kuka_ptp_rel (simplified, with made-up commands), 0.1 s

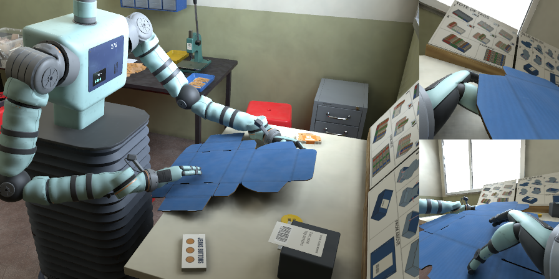R joints -3 24 -24 114 80 -27 -1, 381 -55 793, 12 84 -53, 91 12 40, 81, tips 12 -13 100, 18 89 104, 3 90 105. L joints 39 15 -6 55 104 -27 -6, 682 136 801, 36 -87 -34, -93 -33 -16, 81, tips 13 10 103, 18 -89 104, 3 -90 105. Torso joints 221. Base. Camera 802 -1000 1462, -30 83 -47, 94 35 2

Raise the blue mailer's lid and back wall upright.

R: PTP_REL {A1 -0.32, A2 -0.56, A3 0.42, A4 0.27, A5 -1.70, A6 -0.76, A7 2.60}
L: PTP_REL {A1 0.04, A2 0.01, A3 -0.28, A4 0.27, A5 -0.32, A6 0.19, A7 0.10}
